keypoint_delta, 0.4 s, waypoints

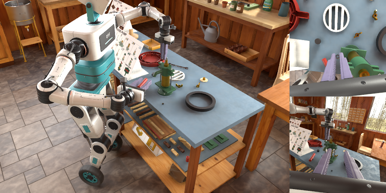R -5 699 1087, 46 14 88, 89 0 -46, 40. L 123 819 1584, -1 100 0, 76 0 -65, 12. Base. Camera 1037, -1 59 81, 100 1 0

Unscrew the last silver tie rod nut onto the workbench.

R500500500500501499500501499 L509647529492501509511501494 B500500500
